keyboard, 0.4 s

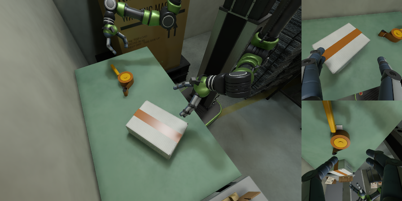R -227 547 765, 35 86 -37, 76 -3 65, 69, tips 0 -43 145, 12 43 146, -12 43 146. L 106 525 342, -70 70 -10, -14 1 99, 126, tips 0 74 146, 12 -73 147, -12 -73 147. Base. Camera 1553, -4 84 55, 100 5 0

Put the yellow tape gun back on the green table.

R> d2 r2 w1
